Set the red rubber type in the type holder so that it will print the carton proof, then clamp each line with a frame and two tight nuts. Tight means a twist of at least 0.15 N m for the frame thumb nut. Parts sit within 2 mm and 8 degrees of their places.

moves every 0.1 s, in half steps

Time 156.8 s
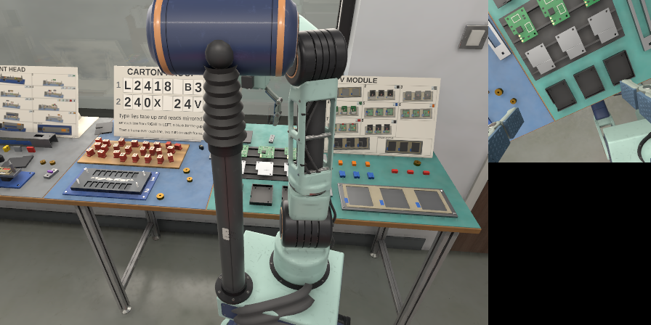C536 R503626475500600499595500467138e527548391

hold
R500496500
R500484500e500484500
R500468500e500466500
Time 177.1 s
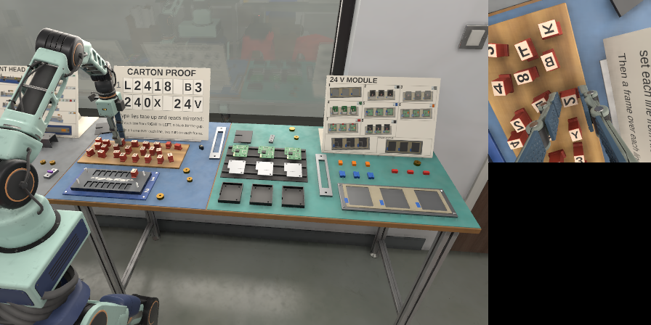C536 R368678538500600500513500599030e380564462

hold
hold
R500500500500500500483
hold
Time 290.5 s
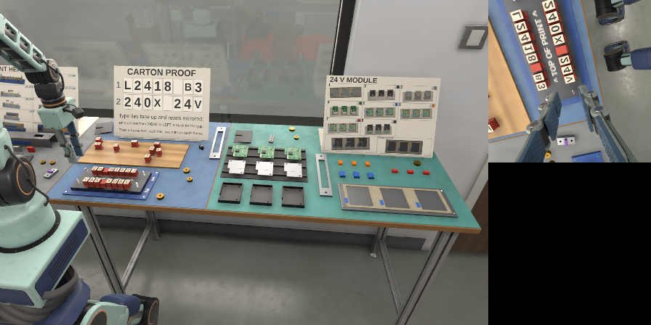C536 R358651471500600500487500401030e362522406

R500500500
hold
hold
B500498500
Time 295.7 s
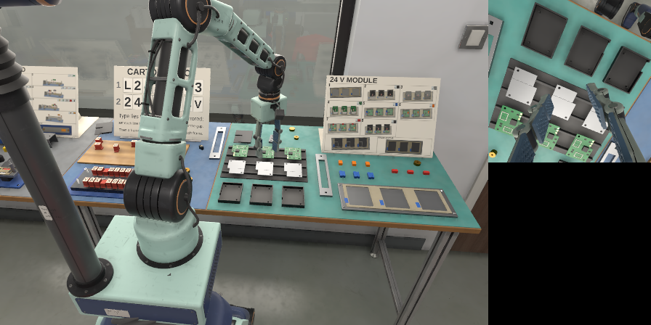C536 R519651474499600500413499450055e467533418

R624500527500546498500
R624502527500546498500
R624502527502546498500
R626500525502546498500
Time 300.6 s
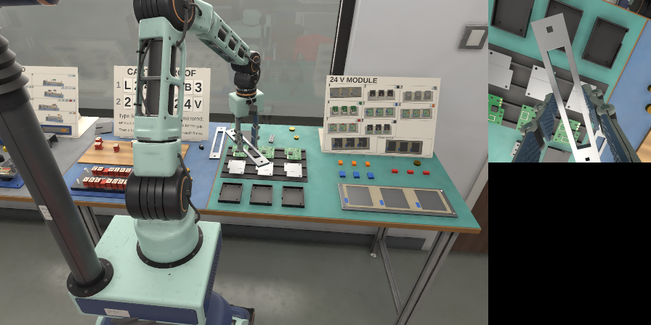C536 R495651482500600501412500452041e458532419

R373500503500468500500
R373500501500468502500
R375498501500470502500
R375498503500470502500
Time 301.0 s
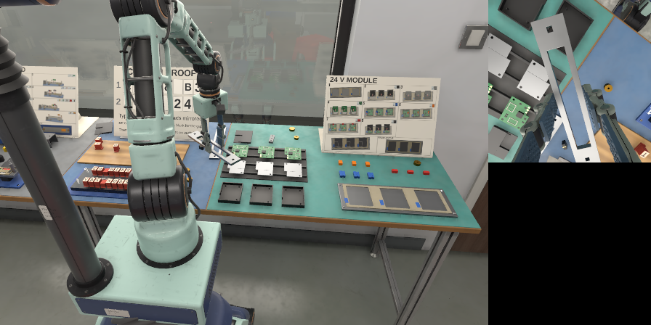C536 R468651483501600501426501432041e450529414

R375500503500470502500
R377500502500468500500
R375500501500468500500
R373498501500470502500
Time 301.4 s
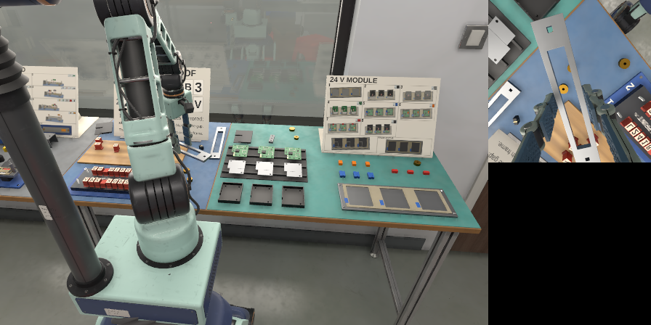C536 R444651483501600501442501418041e442529412

R375500501500470502500
R375498503500470502500
R375498501500470502500
R377500502500468502500
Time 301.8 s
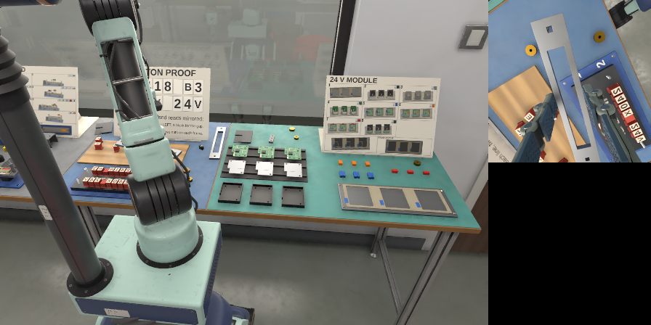C536 R413651484500600500465500406041e434531414

R379500502500468500500
R381504502500472500500
R403522501502478502500
R433542502502484502500
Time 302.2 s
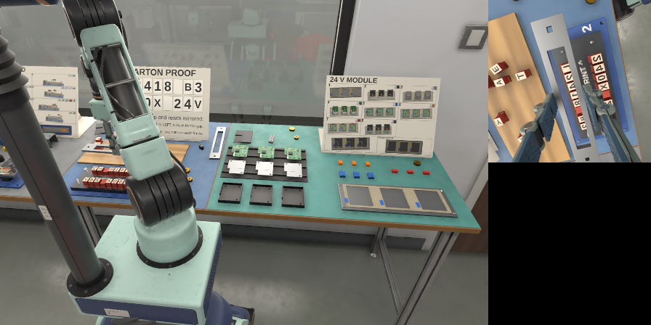C536 R388654484501600500486500401041e423537419

R468562502500490502500
R488572501500496502500
R500560500e495522526
R502536500
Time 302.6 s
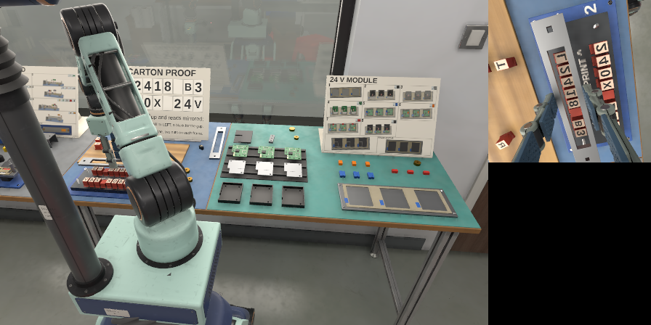C536 R384667485500600500490500401041e419543425

R502516500
R500504500
hold
hold
R498500500
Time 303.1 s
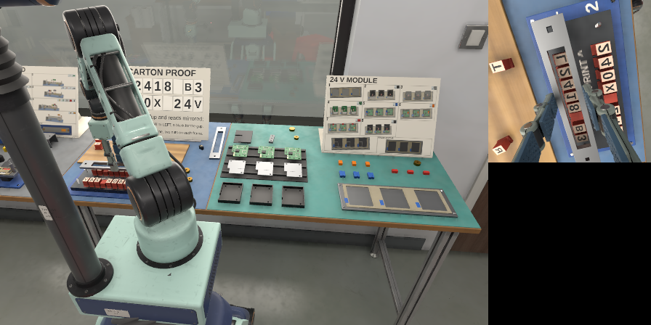C536 R384670485500600500490500401041e419544426

R494504499500502500500
R492506501
R492508501500502498500
R492508499498504498500
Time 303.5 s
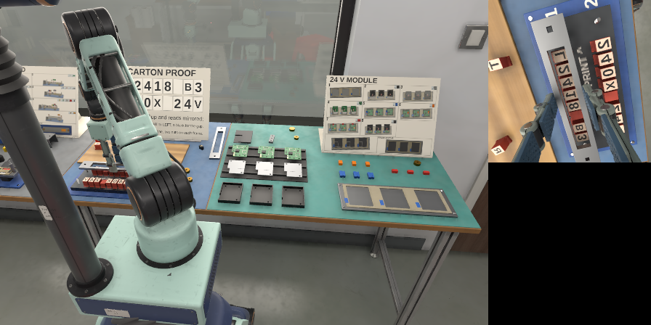C536 R382671485501600500488500401041e417545426

R494506499
R498504500
R500504500
R500506500
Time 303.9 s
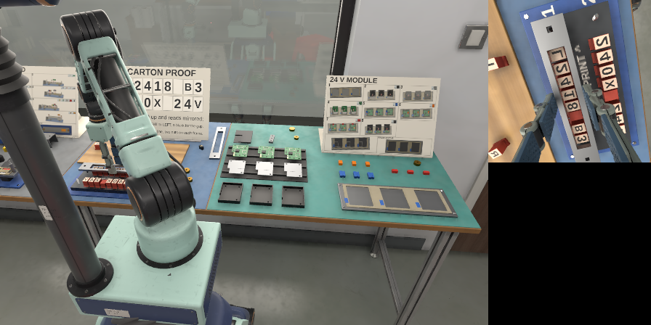C536 R382672485501600499487499401041e416546427

R500508500
R500510500
R500500500
hold
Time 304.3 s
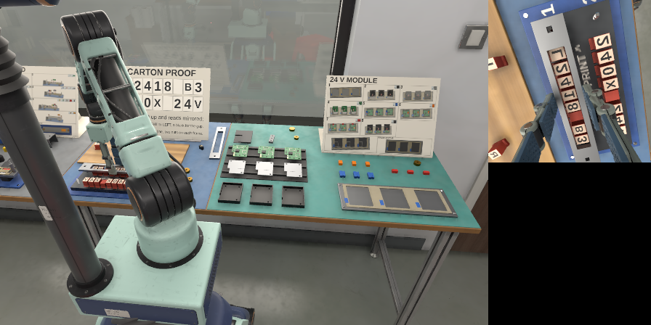C536 R381673485501600499487499401041e416547427

hold
hold
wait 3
R500496498
R500492498
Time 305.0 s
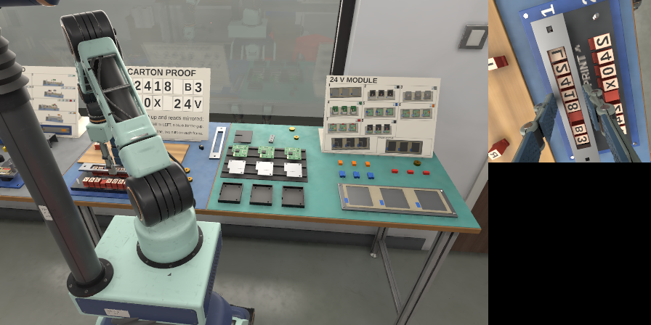C536 R381673485501600499487499401041e416546427

R500494500
R500500500
R500506500
R500508500
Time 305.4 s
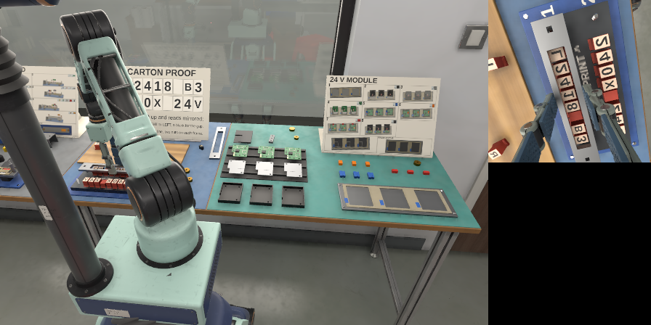C536 R381673484501600499487499401041e416546427

R500508500
R500498500
hold
hold
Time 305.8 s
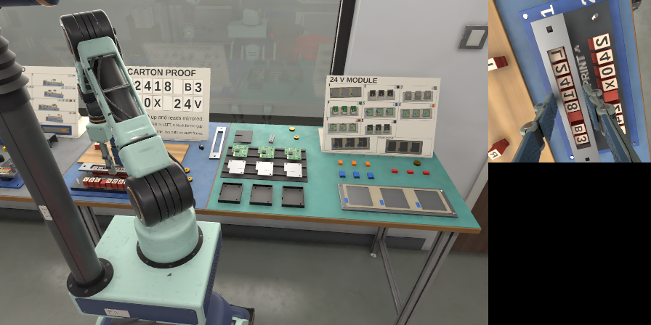C536 R382673484501600499487499401041e416546427

hold
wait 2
R500498502
R500494502
R500494502
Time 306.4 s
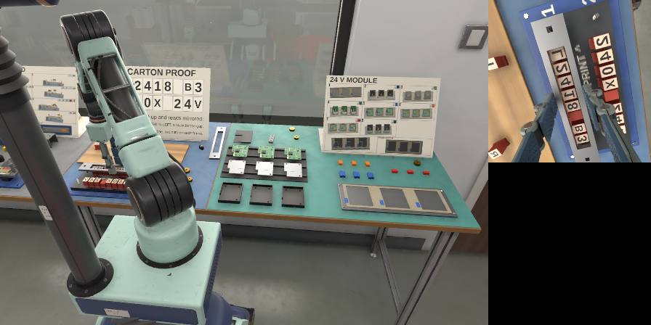C536 R381672485501600499487499401041e416546427

R500498502
R500504500
R500508500
R500508500
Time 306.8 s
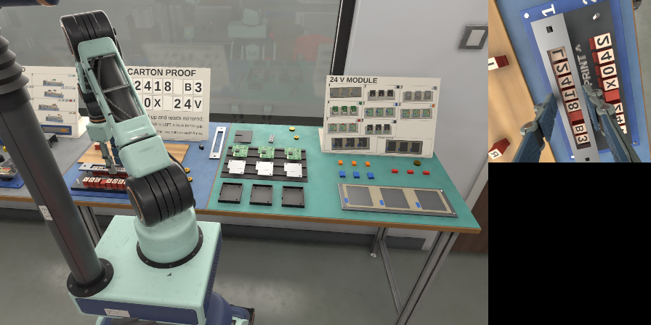C536 R381673485501600499487499401041e416547427

R500500500
R500498500
hold
hold
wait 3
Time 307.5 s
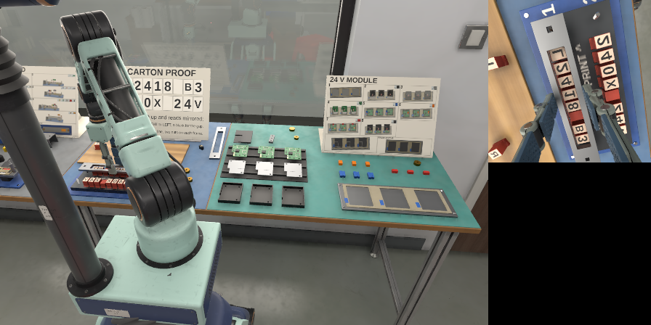C536 R381673485501600499487499401041e416547427

R500496498
R500492496
hold
R500500500
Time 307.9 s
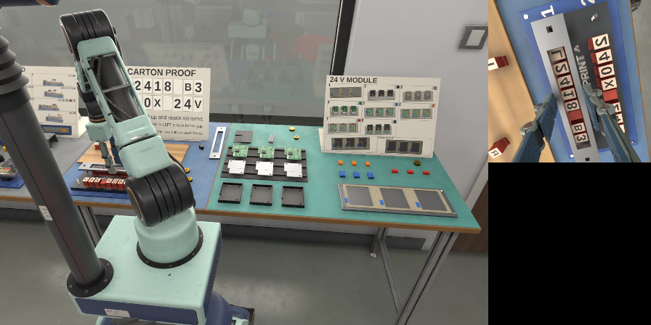C536 R381672484501600499487499401041e416546426

R500506500
R500508500
R500508500
R500498500
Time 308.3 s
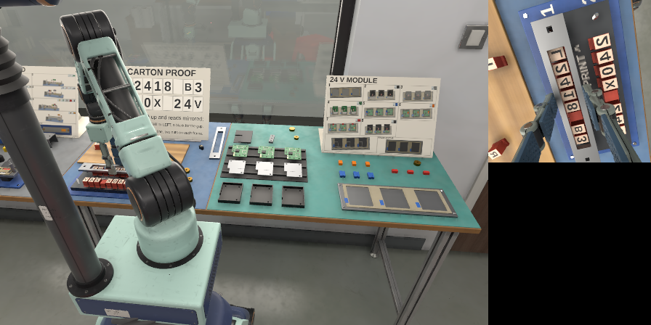C536 R381673484501600500487500401041e416546427

hold
hold
hold
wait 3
R502496500
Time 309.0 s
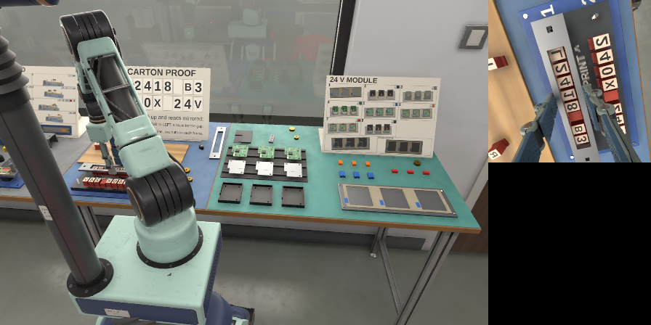C536 R381672484501600499487499401041e416546427

R502494502
hold
R500502500
R500506500
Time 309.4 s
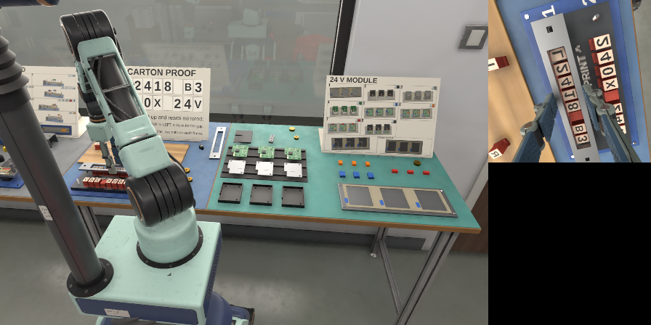C536 R382672485501600499487499401041e416546427

R500508500
R500510500
R500512500500500498500
R498512500
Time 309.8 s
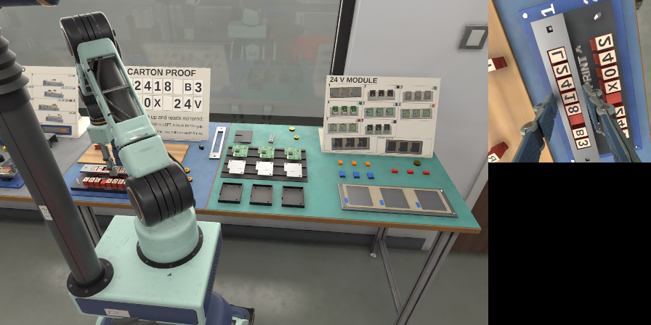C536 R382675485502600499487499401041e416547428

R498510500
R498510500
R498510500
R498510500
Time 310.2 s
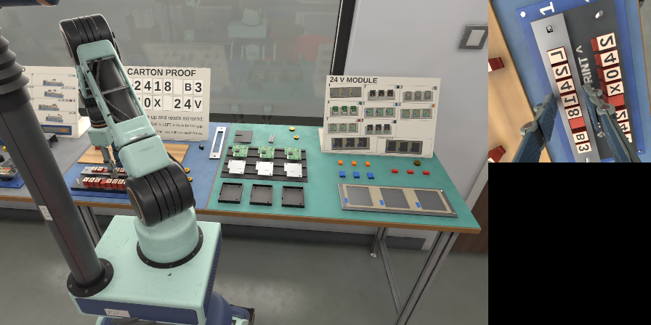C536 R382677485502600499487500401041e415549428

hold
R500500500500500500500
hold
R500498500500500500500
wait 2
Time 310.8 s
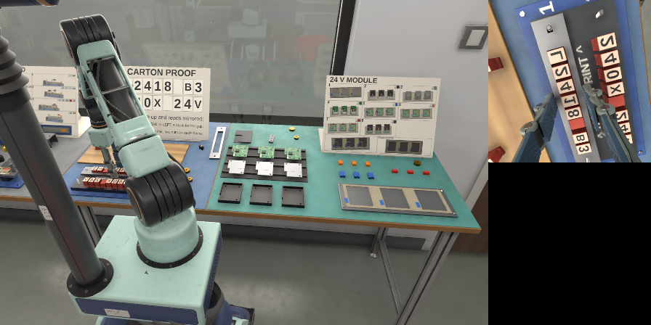C536 R382677485502600499487500401041e415549429

hold
R498500500500500500510
R498500500500500500509
hold
hold
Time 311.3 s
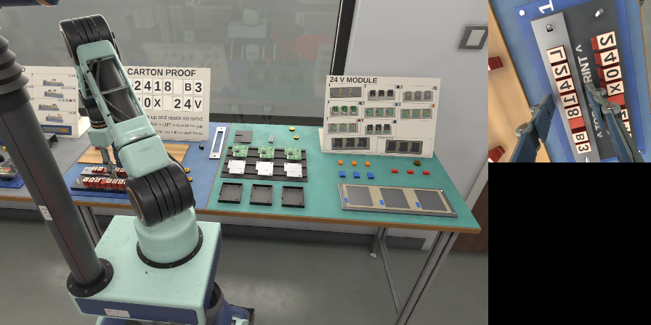C536 R381677485502600499487500401050e414549429

hold
R502484500
R502462500
R502430500
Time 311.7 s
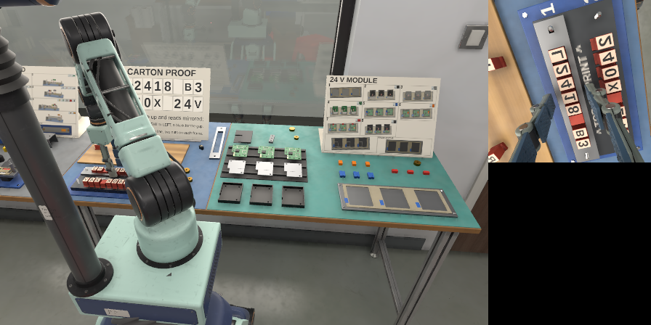C536 R382673485502600499487500401050e416547427

R504404500500498500500
R523402507500486500500
R550420516500472500500
R583454528498456500500
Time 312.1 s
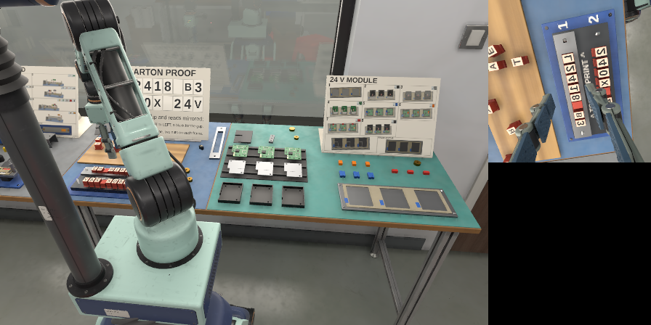C536 R387654486501600500498500400050e423538421

R606482537498442500500
R622498542500434500500
R622500542500432500500
R624500541500430498500
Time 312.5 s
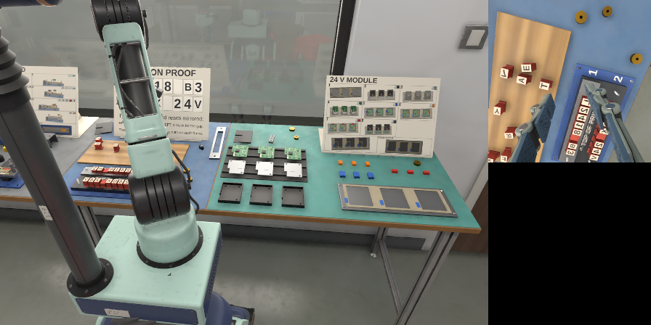C536 R412652495501600500544500410050e437536423

R622500542500432498500
R622502540500432500500
R624500543500430500500
R624500543500432498500
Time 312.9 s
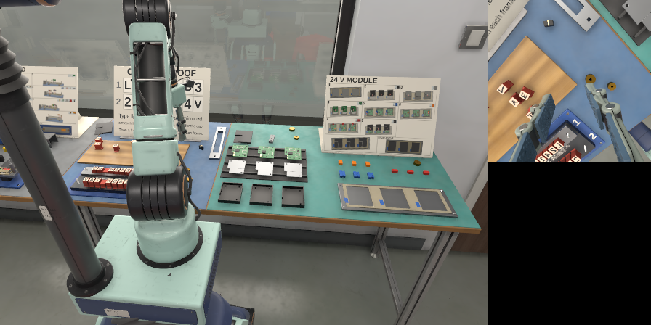C536 R439652504500600501583501444050e451538428

R620500544500432498500
R610500559500440498500
R594500577498452500500
R564510588498468500500
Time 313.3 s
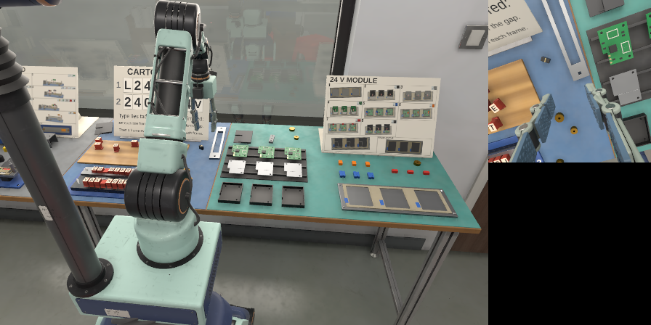C536 R462651517499600500599501486050e463546437

R538522589500484498500
R514542568
R502564536
R498564514
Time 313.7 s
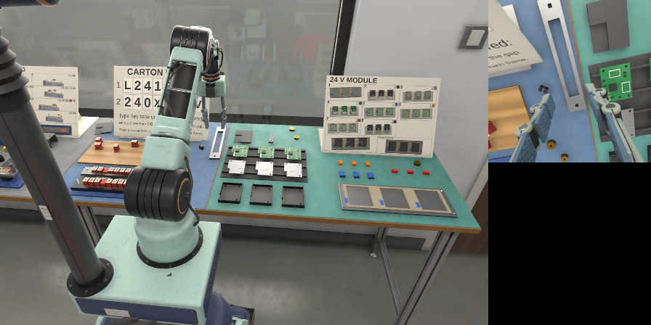C536 R468658531500600499600500493050e466561449

R498546504
R498524500
R498508500502500500500
hold
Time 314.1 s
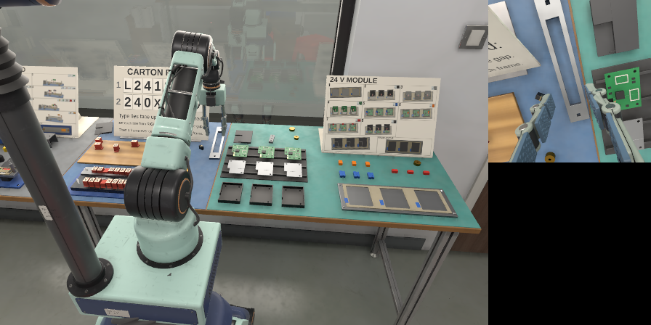C536 R468667532500600500600500493050e466563450

hold
R502508498500500500505
R502520498
R502536498e509514507
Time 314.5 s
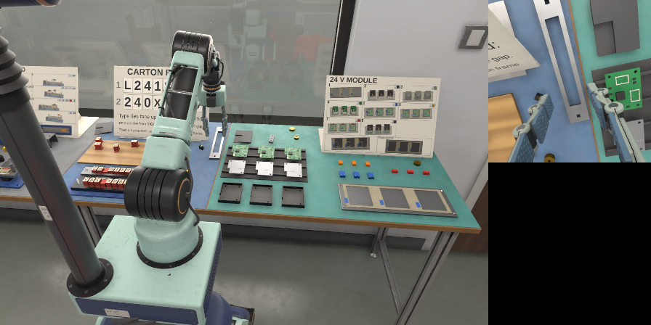C536 R468669531500600500600500493055e466564451

R500548500
R500554500
R500552502
R500540500
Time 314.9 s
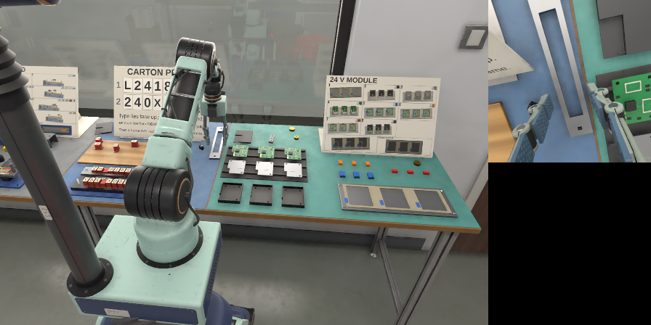C536 R468680531500600500600500493055e467569453

R500524500502500500476
R500510500
hold
hold
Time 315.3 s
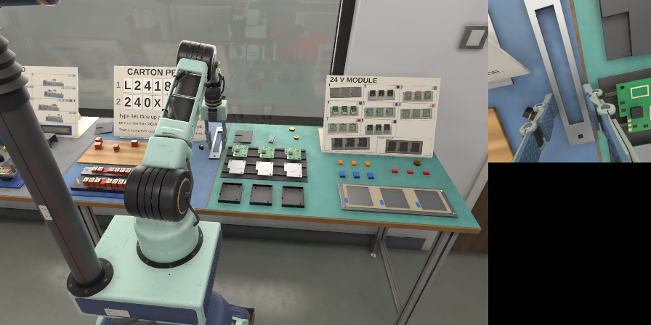C536 R468683531500600500600500493042e467570454

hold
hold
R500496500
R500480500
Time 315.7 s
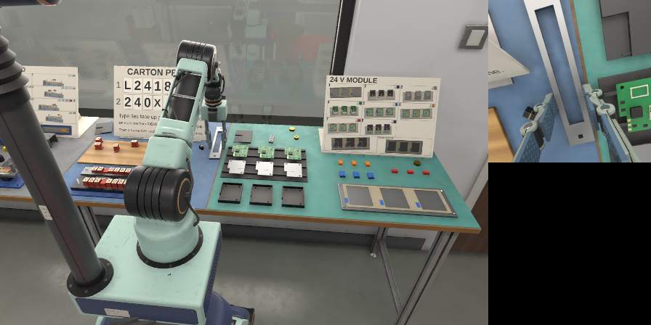C536 R468683531500600500600500493041e467570454

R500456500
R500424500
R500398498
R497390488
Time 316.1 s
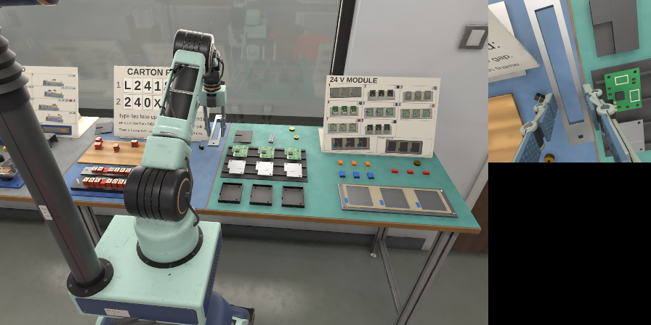C536 R468665531500600501600500493042e467563450

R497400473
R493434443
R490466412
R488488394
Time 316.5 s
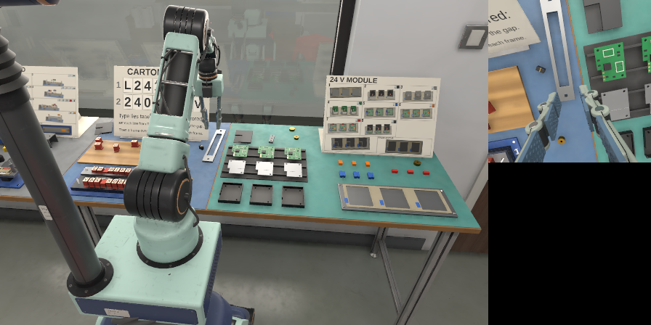C536 R466652517500600501600500493031e466547438

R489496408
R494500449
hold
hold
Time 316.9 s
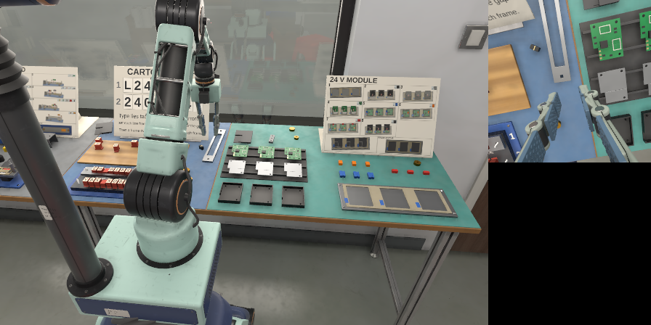C536 R465652507500600501600500493031e465539429

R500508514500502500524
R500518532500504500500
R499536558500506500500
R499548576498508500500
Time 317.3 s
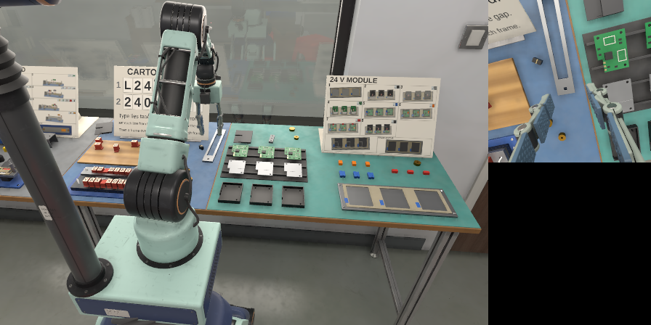C536 R465657516500600500599500489055e465545435

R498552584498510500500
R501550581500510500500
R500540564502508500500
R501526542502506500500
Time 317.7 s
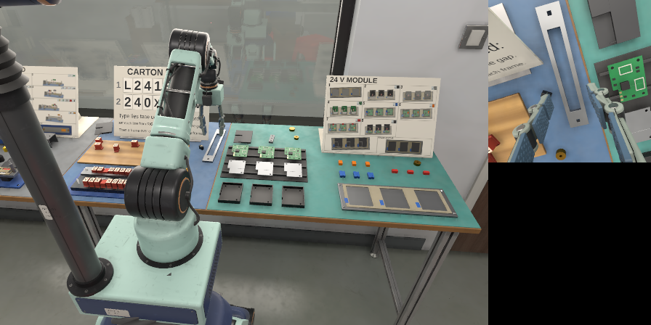C536 R465666530500600499599500483055e464562450

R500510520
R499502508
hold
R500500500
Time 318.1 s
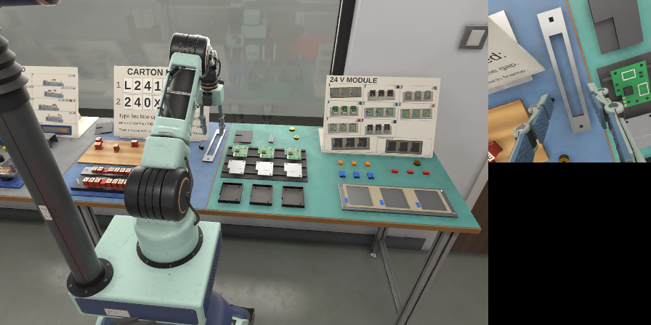C536 R465668533500600500598500482055e464565452

R500502500
R500508504
R499516506
R500532504500498498500
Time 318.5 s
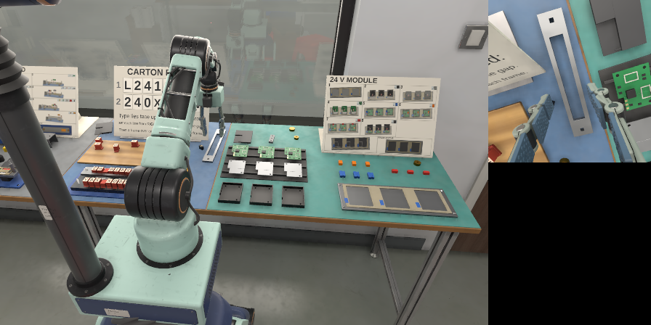C536 R465670534500600500598500482055e464566452

R502546502
R500552500
R502550500
R500538500
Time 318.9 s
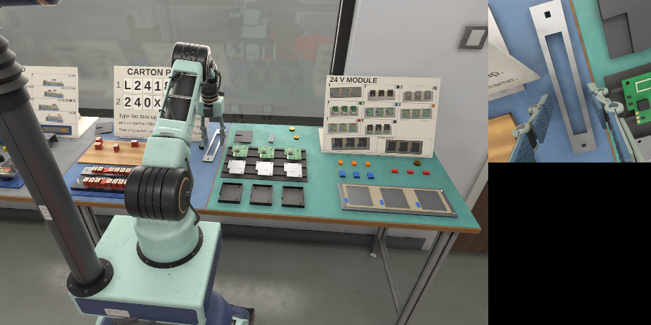C536 R465680534501600500598499483055e464571455

R500522500502500500476
R500510500
hold
hold
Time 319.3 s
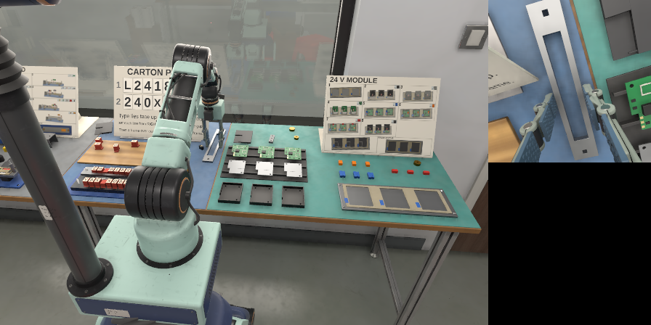C536 R465683534500600501598500483042e464572455

hold
hold
R500498500
R500482500
R500458500
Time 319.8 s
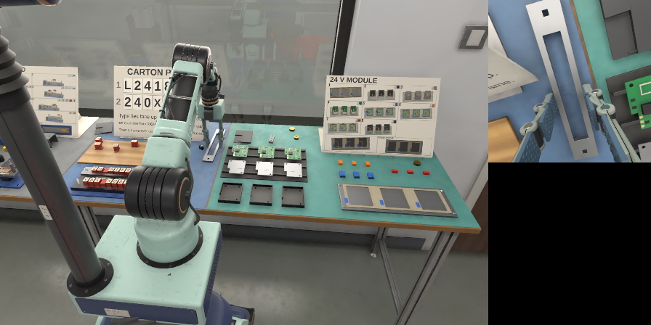C536 R465683534500600500598500483041e464572455

R500426500
R500402498
R499394492
R496400479
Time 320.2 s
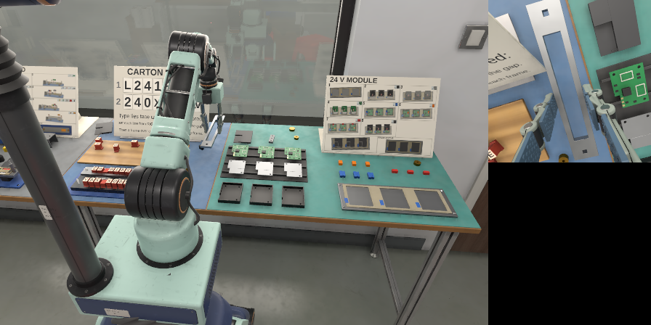C536 R465663533500600501598500483041e463562450

R494428451
R491456420
R490482400
R486494394
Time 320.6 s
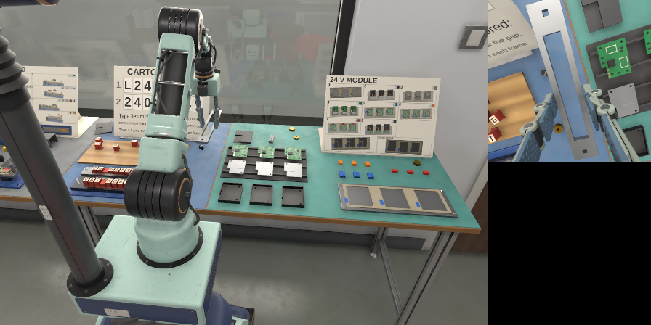C536 R463652518501600502598500483041e463545437

R485500391496500502500
R477500389496494502500
R456500398498480500500
R430500411498464500500
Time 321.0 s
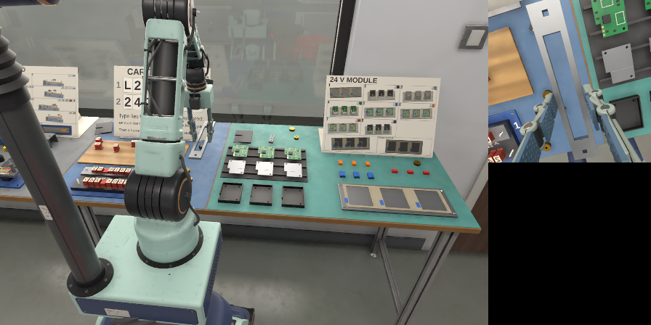C536 R457652494500600501599500489041e460533420

R405500434496448500500
R389500455496436500500
R381500466498430500500
R379500468500428500500
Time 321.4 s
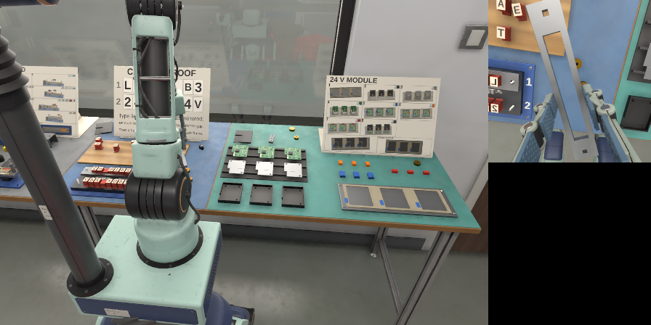C536 R434652483501600500594499535041e454529415

R381498470500428500500e481504506
R381500468500428502500
R381500468498430502500
R379500468500430500500
